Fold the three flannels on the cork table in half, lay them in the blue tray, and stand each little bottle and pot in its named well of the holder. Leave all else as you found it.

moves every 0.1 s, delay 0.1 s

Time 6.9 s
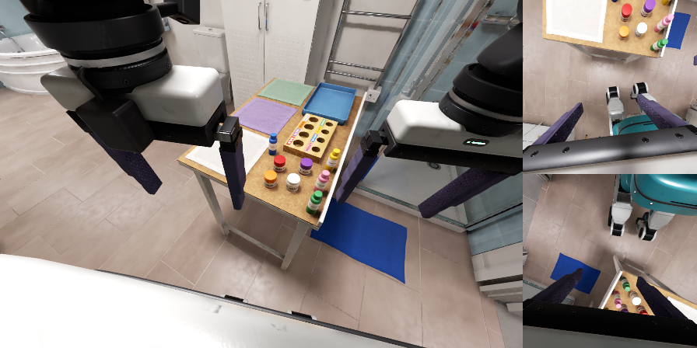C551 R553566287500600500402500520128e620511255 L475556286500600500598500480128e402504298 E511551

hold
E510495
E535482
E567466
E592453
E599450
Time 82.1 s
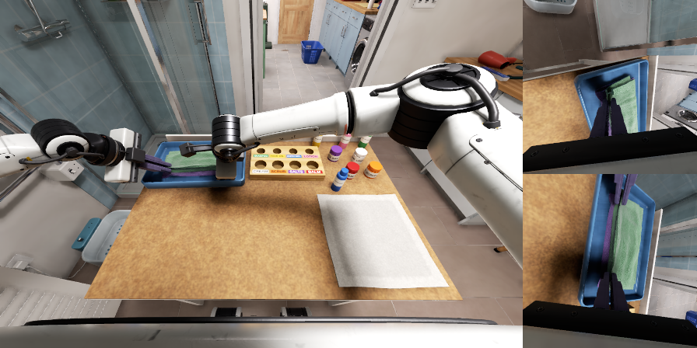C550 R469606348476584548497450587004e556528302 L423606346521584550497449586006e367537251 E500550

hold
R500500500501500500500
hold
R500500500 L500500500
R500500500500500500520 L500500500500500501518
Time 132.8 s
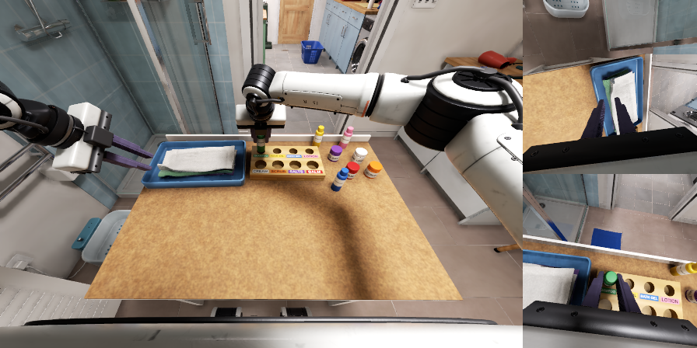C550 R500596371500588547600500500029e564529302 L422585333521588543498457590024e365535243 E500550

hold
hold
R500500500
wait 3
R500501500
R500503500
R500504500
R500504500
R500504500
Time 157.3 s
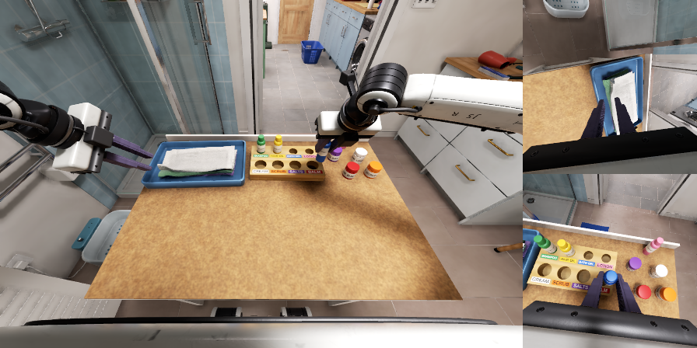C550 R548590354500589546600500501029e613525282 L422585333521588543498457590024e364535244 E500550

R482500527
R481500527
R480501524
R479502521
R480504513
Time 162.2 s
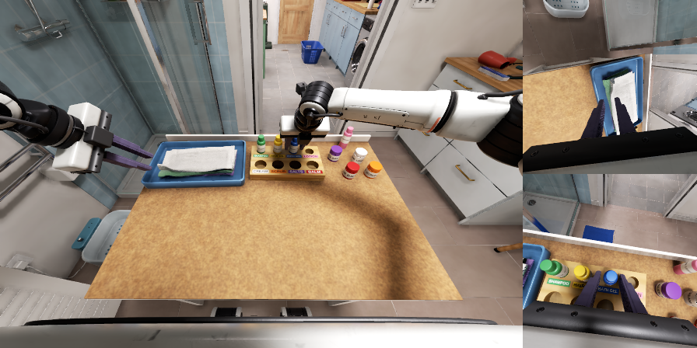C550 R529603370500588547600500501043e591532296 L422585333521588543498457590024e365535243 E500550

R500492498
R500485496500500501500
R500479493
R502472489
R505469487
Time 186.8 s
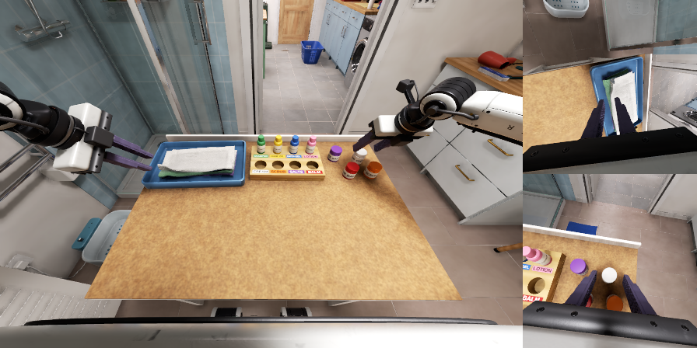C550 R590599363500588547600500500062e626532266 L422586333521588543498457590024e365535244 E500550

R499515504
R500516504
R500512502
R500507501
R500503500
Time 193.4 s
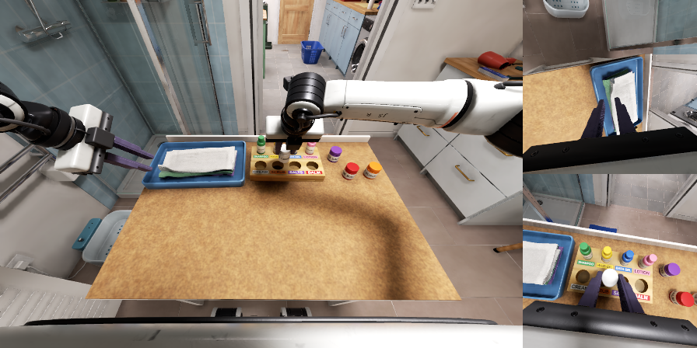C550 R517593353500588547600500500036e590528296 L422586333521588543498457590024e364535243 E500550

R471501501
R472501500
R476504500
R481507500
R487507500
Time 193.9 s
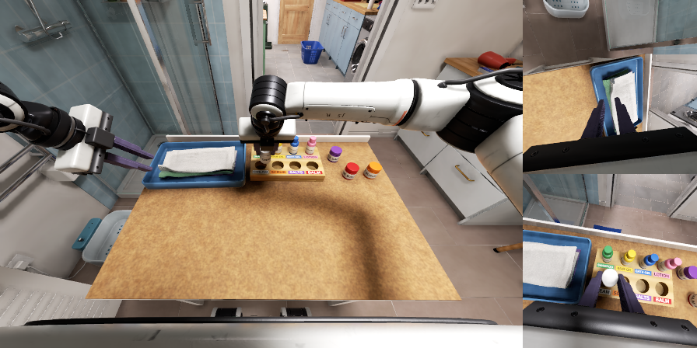C550 R502595353500588547600500500036e575529301 L422586333521588543498457590024e365535243 E500550

R492505500
hold
R499501500
hold
hold
hold
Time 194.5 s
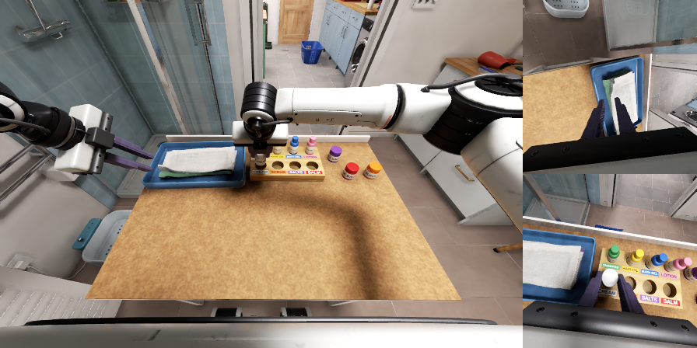C550 R499597354500588547600500501036e572530301 L422586333521588543498457590024e364535243 E500550

R500501499
R500502499
R500504499
R500505499
R500504500
R500504500
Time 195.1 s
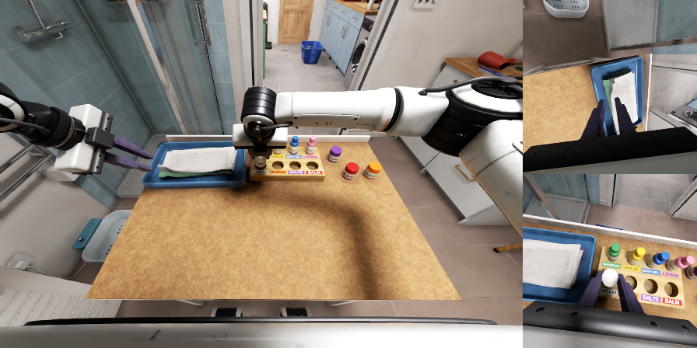C550 R499598353500588547600500501036e572531301 L422586333521588543498457590024e364535243 E500550

R500504500499500499500
R500504500
R500504500500500500500
R500505500
R500505500
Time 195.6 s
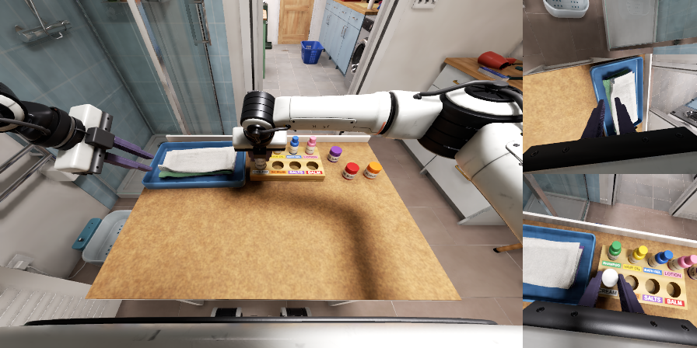C550 R499601353500588547600500501036e571532302 L422586333521588543498457590024e364535243 E500550

R500504500
R500504500
R500505500
R500505500
R500504500
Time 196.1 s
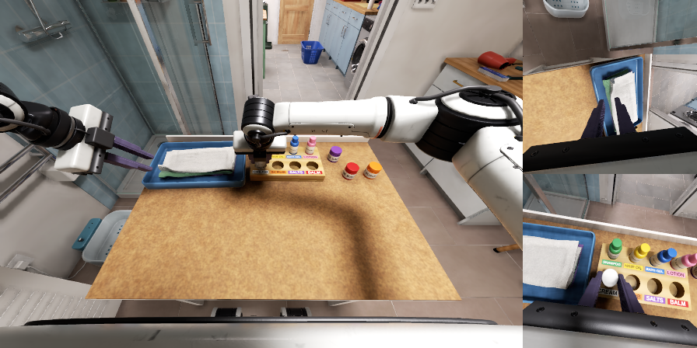C550 R499604353500588547600500501036e571534302 L422586333521588543498457590024e364535243 E500550

R500504500
R500504500
R500504500
R500505500
R500504500
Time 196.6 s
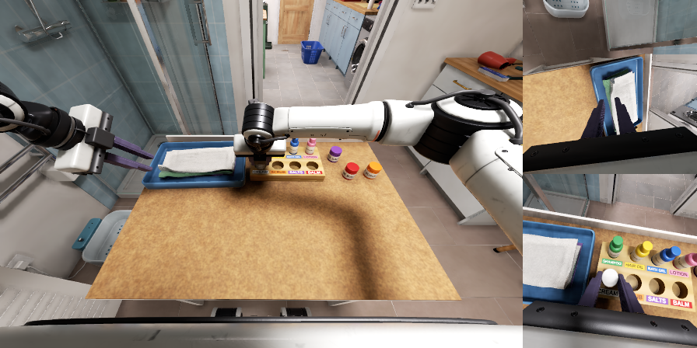C550 R499606353500588547600500501036e571535302 L422586333521588543498457590024e364535243 E500550

hold
hold
R500500500500500500500
hold
hold
hold
R500500500500500500515
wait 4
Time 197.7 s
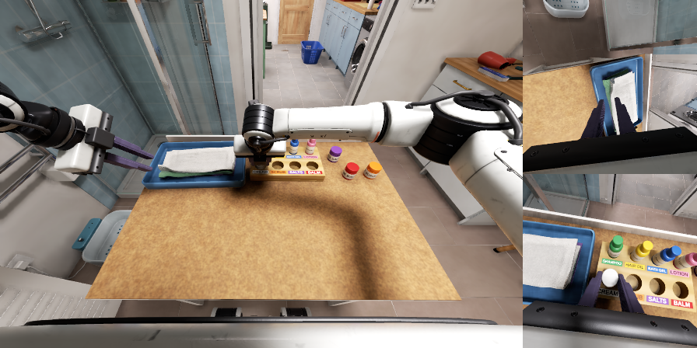C550 R499606353500588547600500500036e571535302 L422586333521588543498457590024e364535243 E500550

hold
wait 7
L500500502
L499500504500500500497
L499500507499500500500
L498501510499501500500
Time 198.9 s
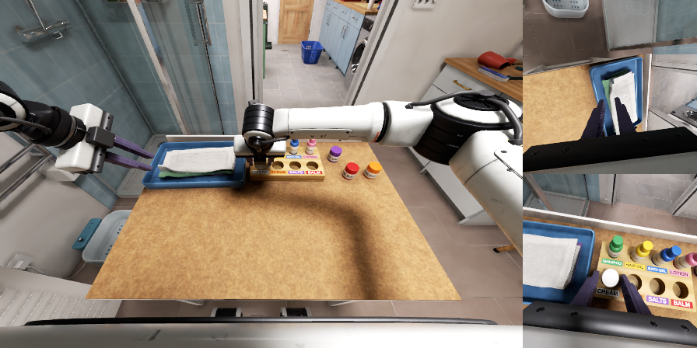C550 R499606353500588547600500501051e571535302 L422586334521588543498457590024e365535244 E500550

L498502513499501500500
L498502514499501500497
L497502514
L498503513499500500497
L499504513
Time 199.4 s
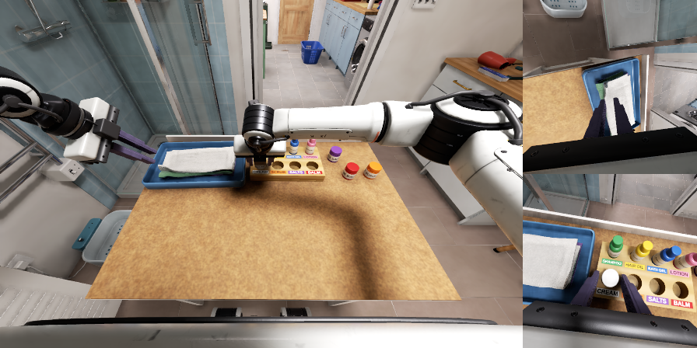C550 R499606353500588547600500500051e571535302 L421587341522589540499459591018e367536250 E500550

L499504512500500500497
L498505512
L498506512500500500497
L499507513
L500509513501500500497
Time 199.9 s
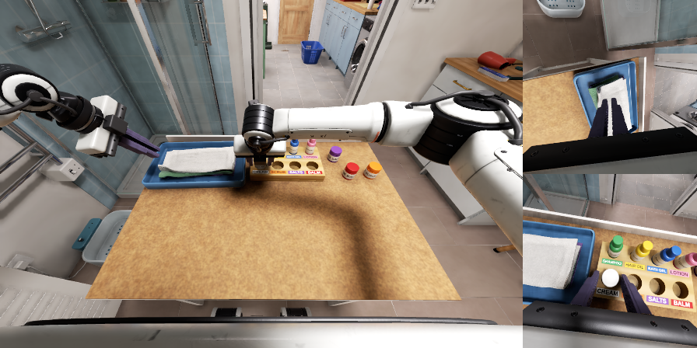C550 R499606353500588547600500501051e571535302 L420590348522589539499460592009e369537256 E500550

L500511511
L499512508500500500497
L500513505
L500513502
L500514498
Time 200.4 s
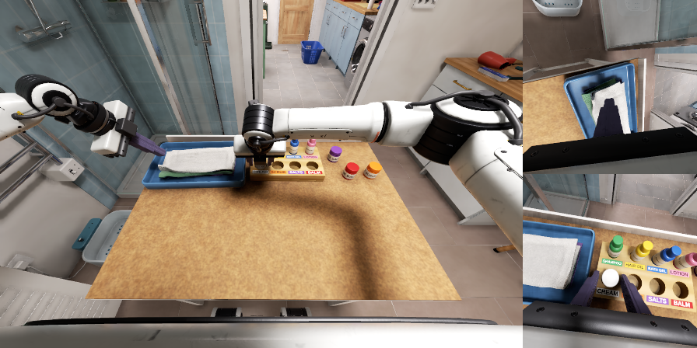C550 R499606353500588547600500501051e571535302 L420596353523589539499460591000e371539260 E500550

L500513496
L500509493
L500506490
L500504487
L500503486
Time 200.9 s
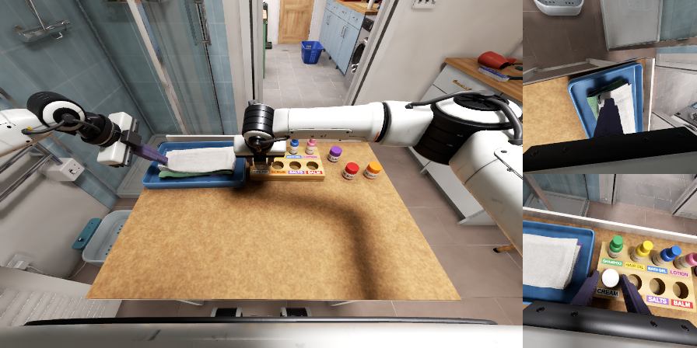C550 R499606353500588547600500501051e571535302 L420602350523589540499459591000e370541257 E500550

L500503487
L500503489
L500502492
L500501496
L500501498
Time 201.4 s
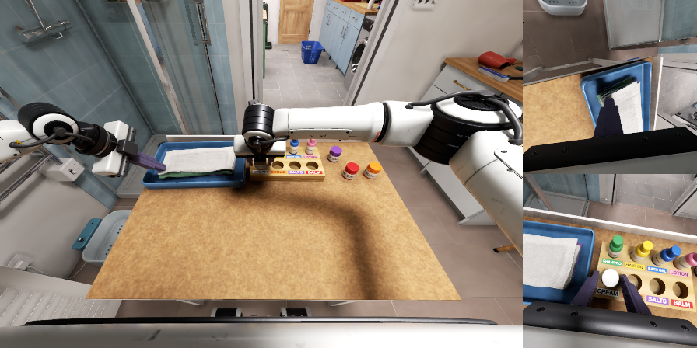C550 R499606353500588547600500501051e571535302 L420604344522589540499459591000e367540252 E500550

hold
hold
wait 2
L500497500
L500492499
L500486497500500501500
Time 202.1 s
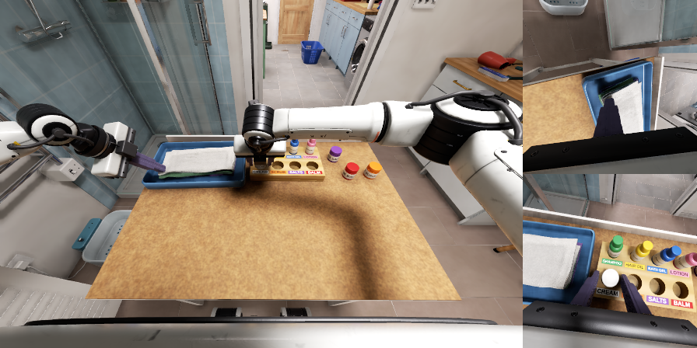C550 R499606353500588547600500500051e571535302 L420603343523589540499459591000e367540251 E500550

L500481494500499501515
L500477489
L500476485500500500529
L500477481
L499479478500500500527
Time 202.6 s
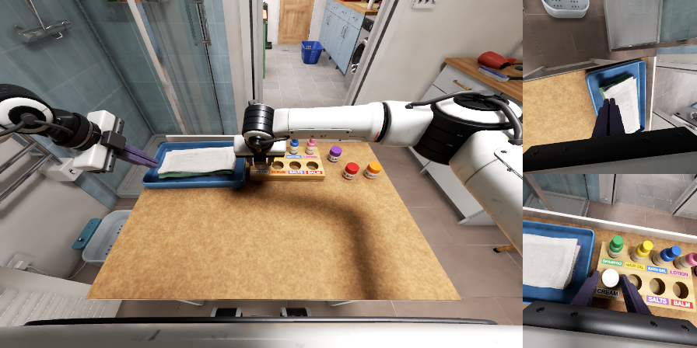C550 R499606353500588547600500501051e571535302 L420593339521589540499459591012e366537248 E500550

L499482477
L499484476500500500510
L499485475
L499486475499501500511
L499489476
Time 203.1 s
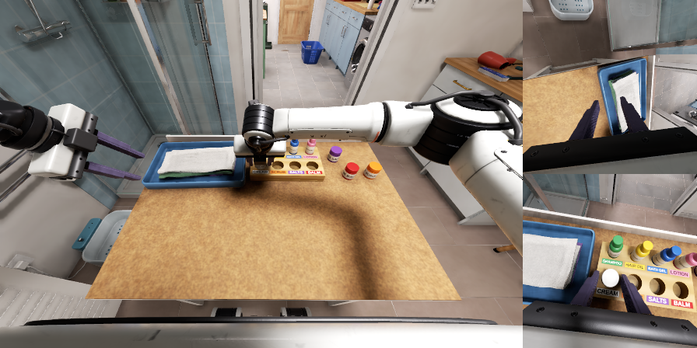C550 R499606353500588547600500501051e571535302 L419583327521589541499459591049e363533237 E500550

L498492478
L499495484
L500497491
L500499496
hold
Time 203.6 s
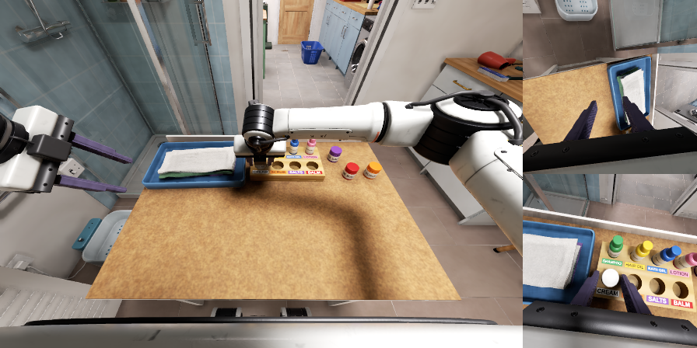C550 R499606353500588547600500501051e571535302 L419578315521589540500459591060e362532228 E500550

hold
hold
R500498499
R500495497
R501488493
R502482489
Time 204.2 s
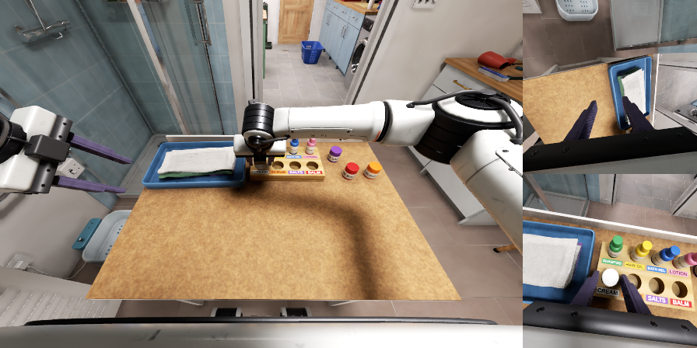C550 R499605353500588547600500501051e571535302 L419578315521589540500460591060e362532227 E500550

R506482487499500500500
R509487486
R513493489
R517498491500500500504
R523500494
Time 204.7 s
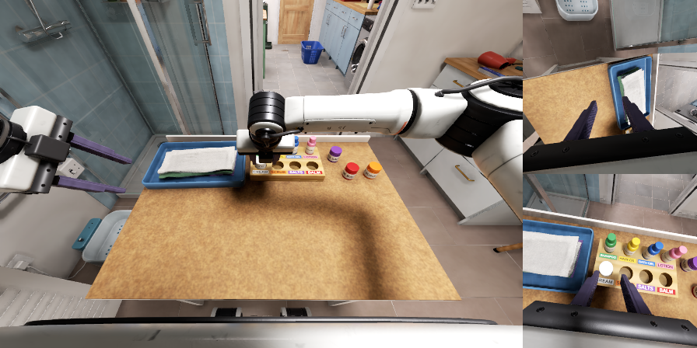C550 R502598346500588547600500501051e577531300 L419578315522589540500460591060e362532227 E500550

R527500496
R530499498
R533499499
R536500500
R537500501500500500507e533497483
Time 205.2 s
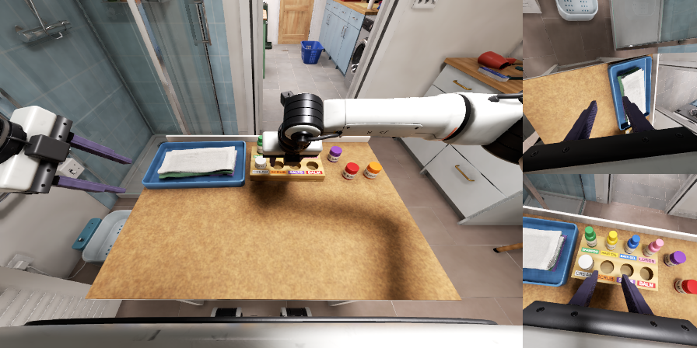C550 R519597344500588547600500501055e592531296 L419578315522589540500460591060e362532227 E500550

R538500501e532495481
R538499502
R538500502
R538500501
R536500501499500500500
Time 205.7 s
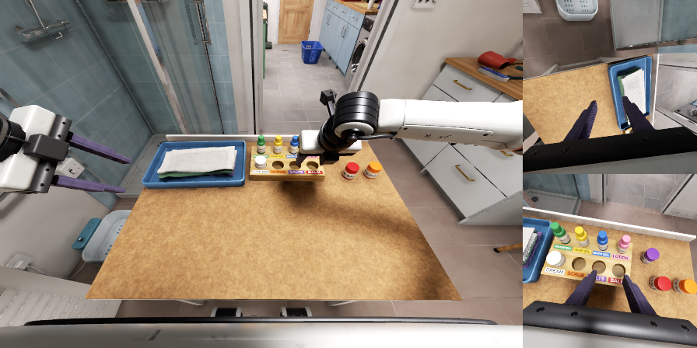C550 R540597345499588547600500501062e610530285 L419578315522589540500459591060e362531227 E500550

R534500500
R533501500
R532501500
R531500500
R531500500e515499479
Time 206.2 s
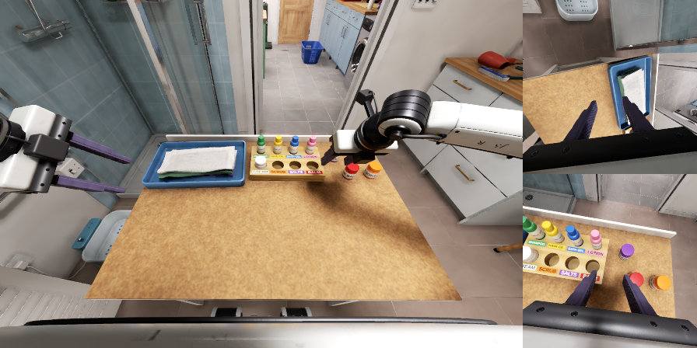C550 R559597345499588547600500501062e622531272 L419578315522589540500459591060e362532227 E500550

R532501500e514498478
R532502500e513499478
R531502501
R531501501
R531501500
